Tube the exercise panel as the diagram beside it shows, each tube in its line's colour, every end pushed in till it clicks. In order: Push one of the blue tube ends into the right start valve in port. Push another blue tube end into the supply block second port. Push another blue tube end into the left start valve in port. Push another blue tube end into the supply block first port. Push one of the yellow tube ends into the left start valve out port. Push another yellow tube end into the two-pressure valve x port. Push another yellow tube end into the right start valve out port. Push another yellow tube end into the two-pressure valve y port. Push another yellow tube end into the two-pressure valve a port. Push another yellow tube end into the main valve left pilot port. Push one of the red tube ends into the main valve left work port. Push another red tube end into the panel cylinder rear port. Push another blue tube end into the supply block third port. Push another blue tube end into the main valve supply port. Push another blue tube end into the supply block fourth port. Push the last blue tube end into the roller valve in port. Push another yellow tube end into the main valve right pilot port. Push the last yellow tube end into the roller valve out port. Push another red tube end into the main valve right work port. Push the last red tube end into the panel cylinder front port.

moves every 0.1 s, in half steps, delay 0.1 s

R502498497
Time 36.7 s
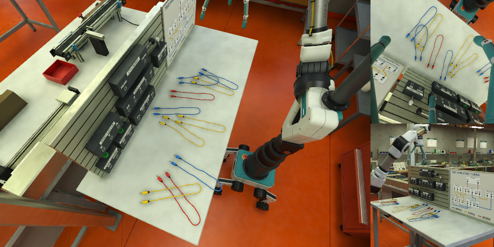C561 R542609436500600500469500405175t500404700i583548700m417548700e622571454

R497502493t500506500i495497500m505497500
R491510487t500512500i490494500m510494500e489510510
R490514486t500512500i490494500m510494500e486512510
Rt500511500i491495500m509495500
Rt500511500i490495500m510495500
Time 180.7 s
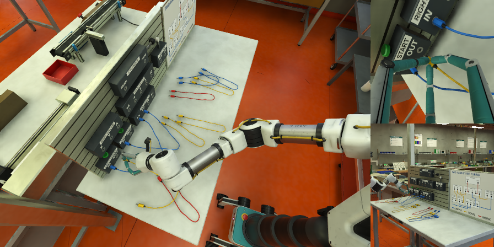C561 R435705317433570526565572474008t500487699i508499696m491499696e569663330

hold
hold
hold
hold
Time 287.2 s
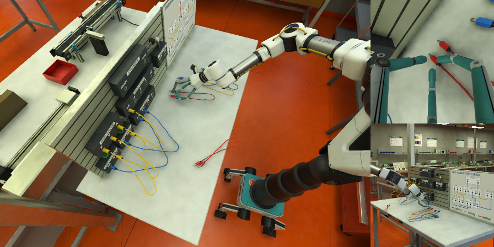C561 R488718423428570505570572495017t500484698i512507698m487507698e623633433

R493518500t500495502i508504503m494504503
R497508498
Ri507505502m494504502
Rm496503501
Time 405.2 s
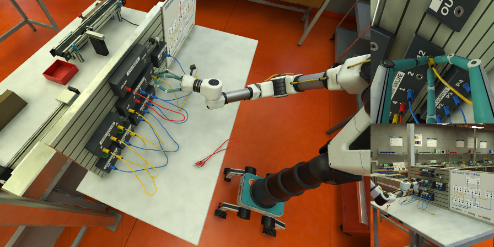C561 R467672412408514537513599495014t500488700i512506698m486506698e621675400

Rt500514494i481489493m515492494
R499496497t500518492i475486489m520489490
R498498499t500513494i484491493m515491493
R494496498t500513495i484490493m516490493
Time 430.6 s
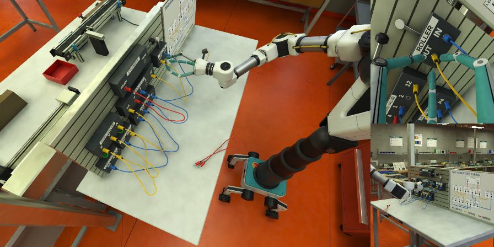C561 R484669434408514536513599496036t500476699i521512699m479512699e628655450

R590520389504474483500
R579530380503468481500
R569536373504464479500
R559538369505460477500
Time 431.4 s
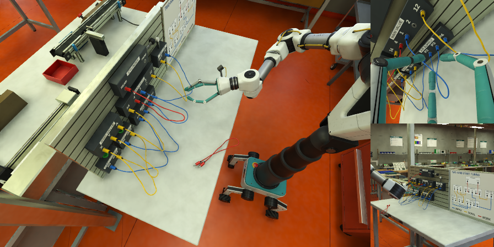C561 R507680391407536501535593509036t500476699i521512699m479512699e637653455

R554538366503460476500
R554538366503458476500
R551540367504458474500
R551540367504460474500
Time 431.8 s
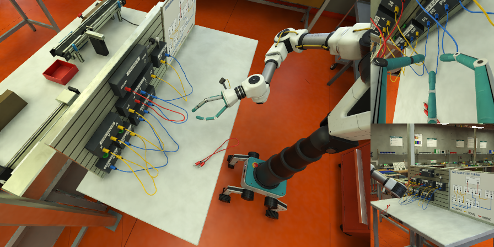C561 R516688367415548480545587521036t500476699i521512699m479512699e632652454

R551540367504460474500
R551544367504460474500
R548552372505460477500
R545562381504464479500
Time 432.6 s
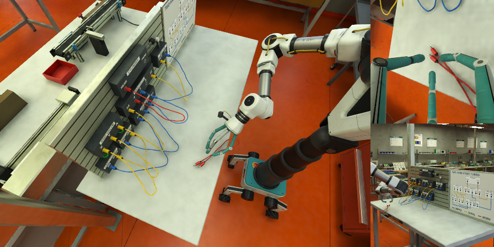C561 R532709327442568454552574544036t500476699i521512699m479512699e612651442

R510522480
hold
hold
hold
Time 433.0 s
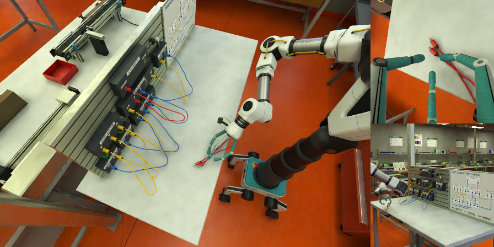C561 R534713324445569453552572546036t500476699i521512699m479512699e611652440

hold
hold
hold
R501500498
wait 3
R494502491505500492500i499499500
R486508484511500486500t500504500i496498500m504498500
R474512474518500479500
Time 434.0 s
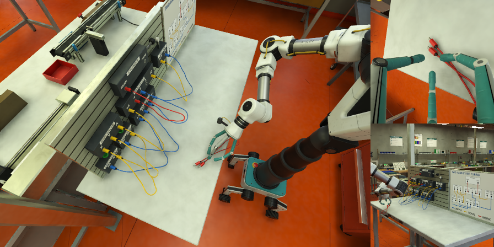C561 R533713324447571453553571547035t500476699i520512699m479512699e610652439

R472518470523500475500t500504500i496498500m504498500
R470516469524500473500t500502500i496497499m504498499
R475516472522500476500t500511497i486491495m514492495
R481518481515500484500t500501500i498498500m502499500
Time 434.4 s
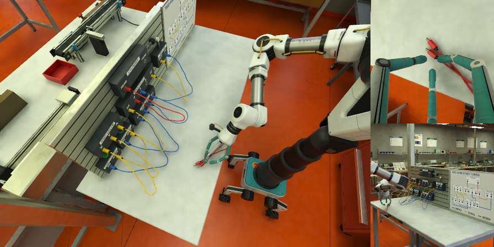C561 R529717320458583463562556554023t500481699i515508699m485509699e597644431

R490522489t500507498i491495497m509495497
R498522496t500495502i508505503m493504503
R499516497m494503502
R501512498
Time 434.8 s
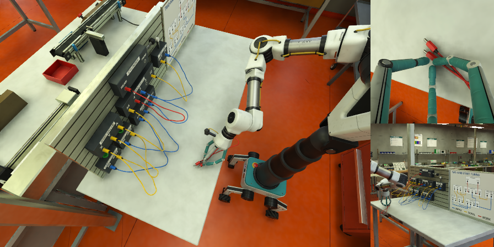C561 R527721318462586467565550557013t500485698i510505697m489506698e591641424

R502510497i507505503
R503510495i508506503
R506508490i509507504
R510508485i509508504
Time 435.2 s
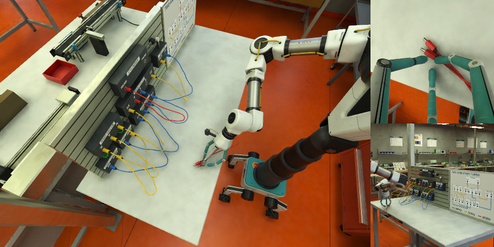C561 R528722318462586467565551557019t500482699i512505697m485509699e591642424

R510508480i509508505
R509508475i508509505
R506508473i507509505
R502506475
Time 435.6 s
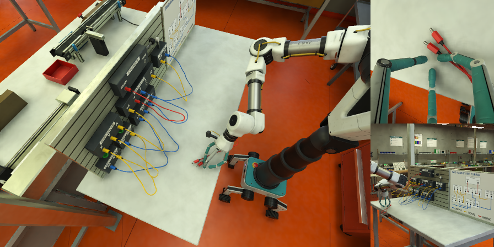C561 R529722316462586467565551557025t500482699i519508700m485509699e590643422

R503506481i502507502
R501508487i500506501
Ri498506501
Ri497506501
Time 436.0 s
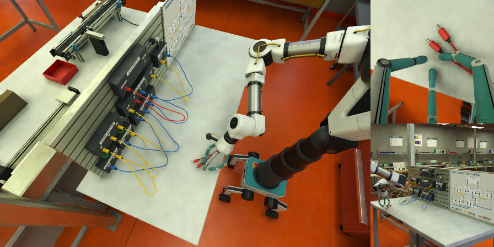C561 R528722313462586467565550557026t500482699i521509700m485509699e589643420

Ri496506501
Ri496506501
Ri495506501
R504502493499500497500t500494500i501510500m494503500
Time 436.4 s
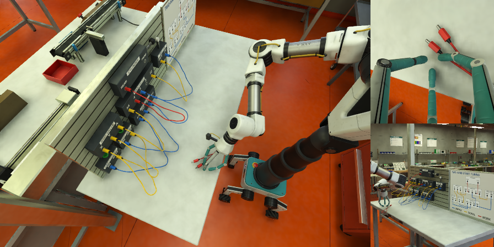C561 R528722313462586467565550557025t500482699i519509700m485509699e589643420

R506492494t500493500i502511500
R501480498502502497500t500495500i503512500
R491466506504504493500i504509501
R481456512509508489500
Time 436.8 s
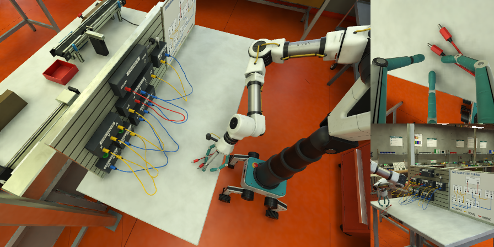C561 R529720313463587468566549557038t500476699i520518700m479512699e588642420

R473452516512510484500i501496500
R473458516513510483500i500493499
R477464514513510483500i499493499
R485474509510508488500
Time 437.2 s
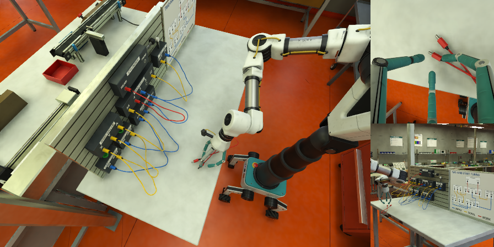C561 R525714317469592475573540556037t500476699i522515700m479512699e584634418

R492484505507504493500
hold
hold
hold
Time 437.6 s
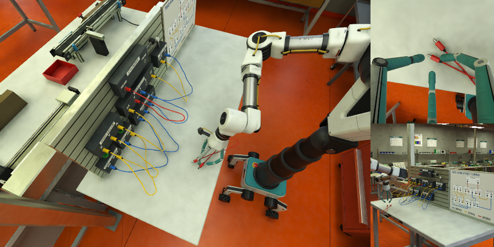C561 R523711318473594479576534556036t500476699i522513699m479512699e581630415

R498510496502494501500t500503500i498498500m502499500
R497524493502488501500t500505500i496497500m504498500
R495540492502482501500t500505500
R495546492500480500500t500501500i499500500m500501500
R497544493499484502500t500507498i491495497m508495497
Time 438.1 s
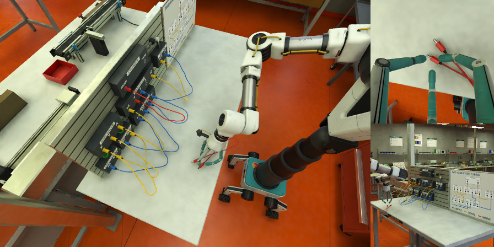C561 R523715317474594479573534560028t500480699i518510699m482510699e581630414

R499536494t500501500i498499500m501499500
R500528496t500505499i494497499m506497499
R502518497t500510497i488493496m512493496
R502510497t500498501i502501501m499501501
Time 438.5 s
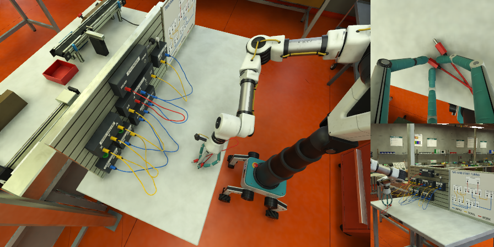C561 R522722317475594476568535565020t500484699i514508699m486508698e581633413

Rt500494502m495503502
Rt500492502i508506503m493505503
Rt500497501
R501502498t500500501m496503502
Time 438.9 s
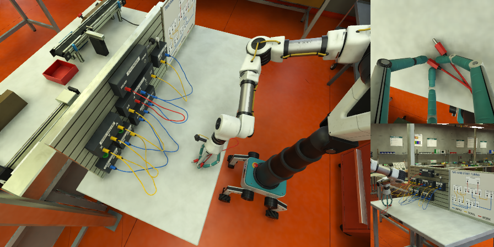C561 R522723317474594476568535565020t500481700i513507699m487507698e582634413

Rt500501500i505504502m495503502
Ri481489492m519489492
hold
Ri483491493m517491493
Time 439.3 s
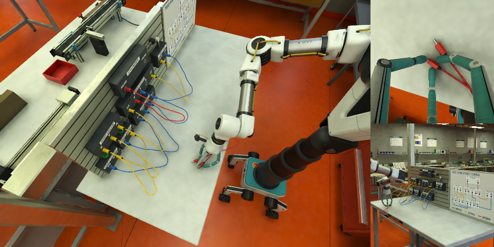C561 R522723317475594476568535565017t500481700i512506698m488506698e582634413

Ri489500497m511500497
Ri490502497
Rm510501497
Rt500499500i490501497
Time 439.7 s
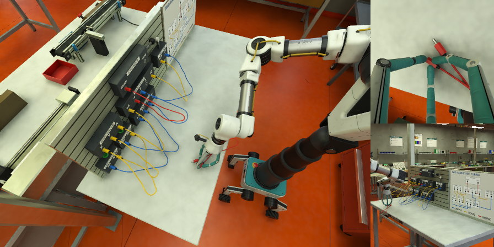C561 R522723317474594476568535565012t500481700i509501696m491501696e582634413

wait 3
R504496493501502498500
R509492489500506500500
R513492487496508507500
R515496488490508512500
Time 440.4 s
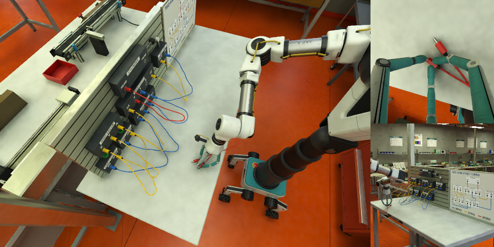C561 R523722316474594477569535563013t500480700i509502696m491502696e581634412

R518498490484508518500
R517500492481508523500
R517500492479508525500
R517500492479508525500
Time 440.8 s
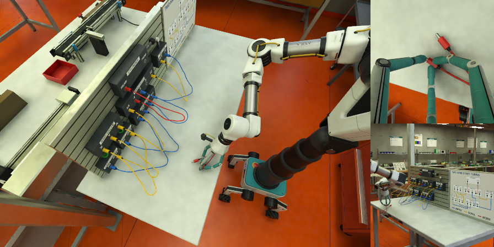C561 R524722314463588470568547556013t500480700i509502696m491503696e586640417

R514500492479508525500
R511504498478508527500
R509508501478508527500
R509512501481506526500
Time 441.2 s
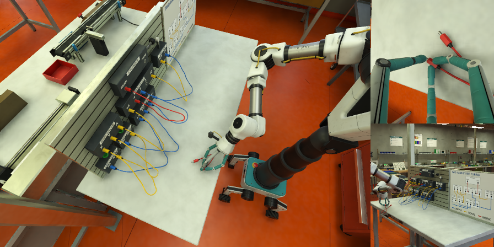C561 R526722313449578462562563547013t500480700i509502696m491503696e595650422

R506510499487504517500
hold
hold
hold
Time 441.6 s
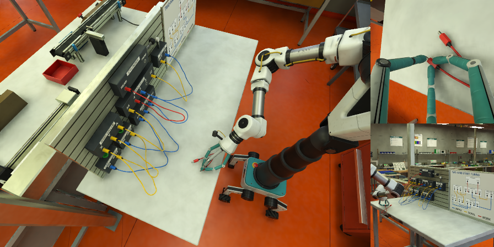C561 R526722313442570458556572541013t500480700i509502696m491502696e604659425

hold
Rt500507500i480492491m520491491
hold
R501500498m519493491
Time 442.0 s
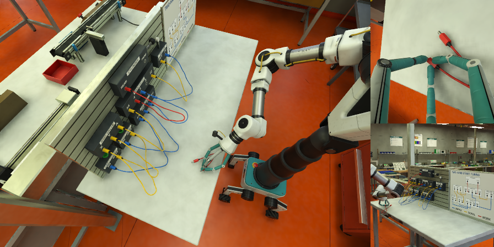C561 R526723313441569458556572540010t500483700i509499696m492500696e604659425

Rt500505499i480497492m519496492
Rt500507498
Rt500509497
Rt500510497
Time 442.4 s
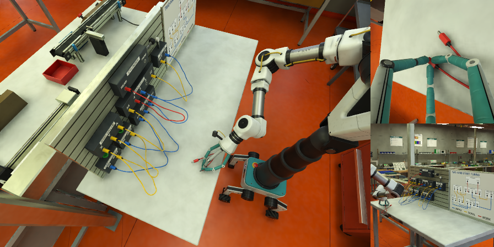C561 R526723313441569458556572540008t500486700i509499696m492500696e604659425

hold
hold
R504484500t500498501
R505466503500502500500t500496501
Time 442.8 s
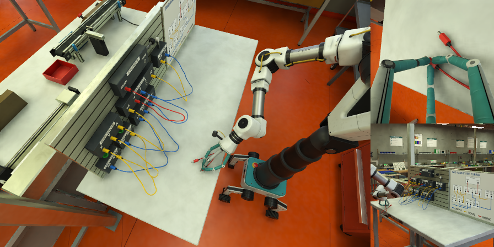C561 R526723313441569458556572540007t500489699i509500696m491501696e604659425

R501438510500504500500t500495501
R494416520500508500500t500496501e489466524
R480396539500516500500t500499500
R470388559500524500500t500503499
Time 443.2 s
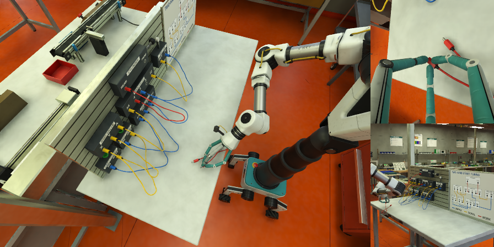C561 R525712316440569460558572539010t500483700i509500696m491500696e603655428

R457398582502534501500
R451416599502542501500
R446430610502548501500
R442438617500552500500
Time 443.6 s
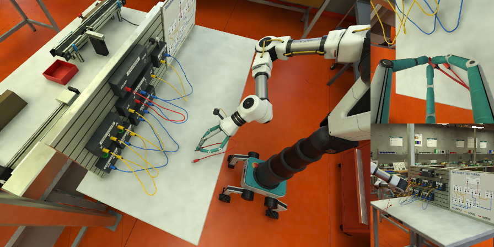C561 R518696331433569472564572526009t500485700i509500696m491500696e602648433

R442440617500552500500
R441444619501552498500
R439442618503552499500
R438442617502554501500
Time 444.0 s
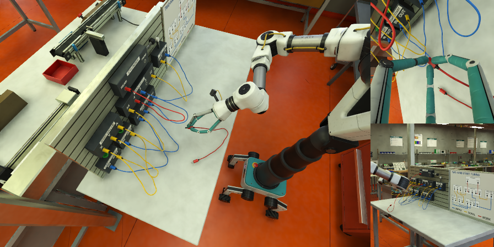C561 R508686353428569493569572506009t500485700i509500696m491500696e602644437

R438444617502552501500
R433444614502550501500
R420450608503544499500
R404456598502536501500
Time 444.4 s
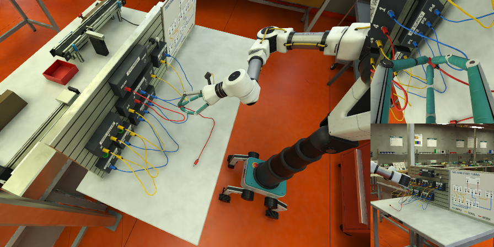C561 R497677375430569515568572485009t500485700i509500696m491500696e599639438

R389464588500526500500
R381472579500518500500
R388480561500512500500
R403486545
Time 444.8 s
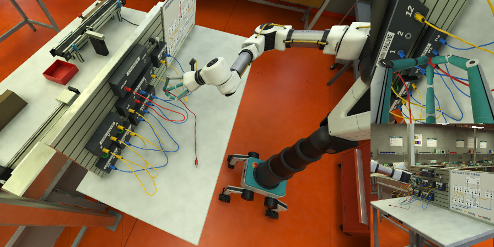C561 R478672391433570526565572475009t500485700i509500696m491500696e594633435

R430492529
R452494517
R476498508
hold
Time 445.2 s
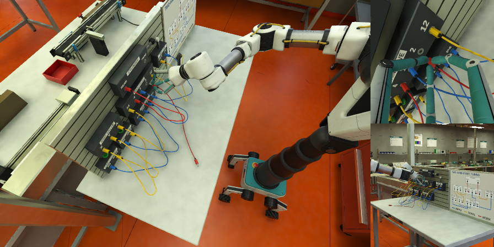C561 R466671397434570527565571474009t500485700i509500696m491500696e589629430

hold
hold
hold
hold
hold
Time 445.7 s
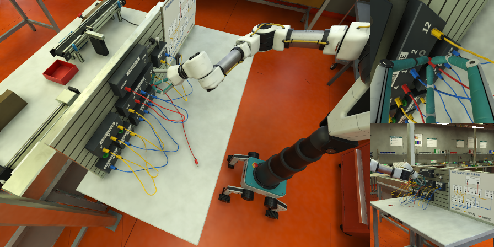C561 R465671398433570527565572474009t500485700i509500696m491500696e588629430

hold
hold
R490498501496502491500
R481498504494502484500
R476496504494502484500
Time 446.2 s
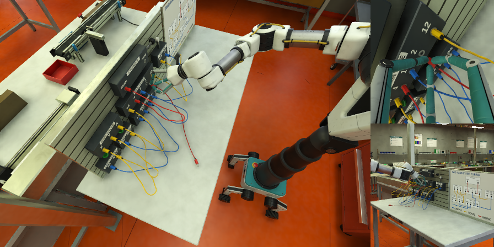C561 R465671398435571527566570473009t500485700i509500696m491500696e588629429

R481498504
R490498501
hold
hold
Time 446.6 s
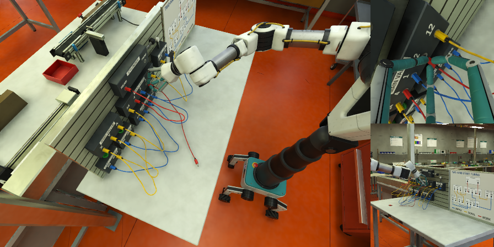C561 R462671399440576525570565471009t500485700i509500696m491500696e585626426

hold
hold
hold
hold
R499496497
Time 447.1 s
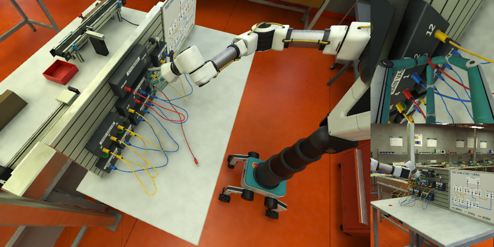C561 R462671399440576525570565471009t500485700i508500696m491500696e585626426

R498494499
R498492499
R497490501
R494492501
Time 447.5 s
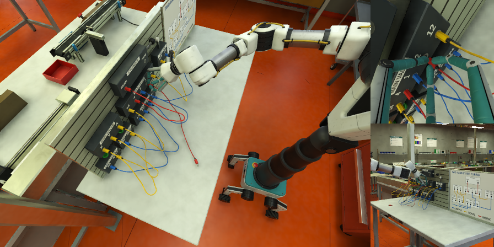C561 R461671399440576525570565471009t500486699i508501696m491500696e585626425

R492492502
R489494502
R489494502
R490496501
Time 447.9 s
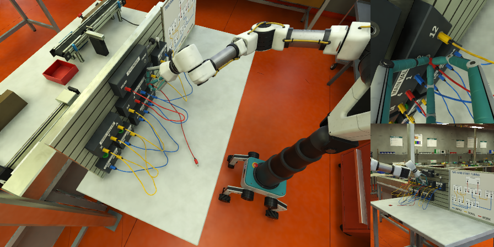C561 R460670399440576525570565471008t500486699i508502696m491501696e584625425

R494496501
Ri481493491m520493491
Ri480492491
hold
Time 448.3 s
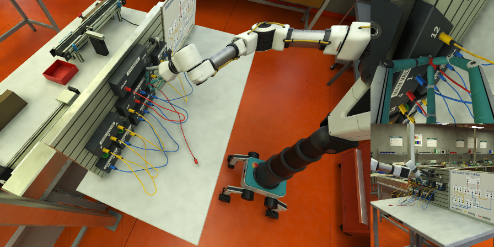C561 R460670400440576525570565471008t500486699i509503696m491502696e584625424

hold
R500498500504500505500i490496496m510496496
R504500498506500513500i500500501m501500500
R508508498513500532500t500499500i501500500m499500500
R514516497521500553500t500498500i501501500m499501500
R518524495528500572500
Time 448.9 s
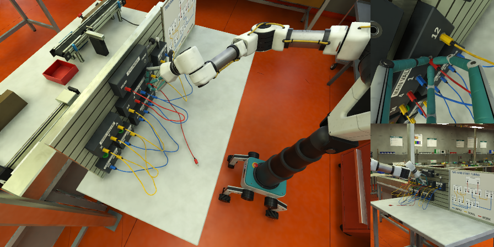C561 R459670400435571527566571473010t500486699i510503697m490502697e585627426

R520526491531498581500i501501500
R519528488530498576500i500499500
R516526489525496565500
R512518489517496544500i499500500m502502500
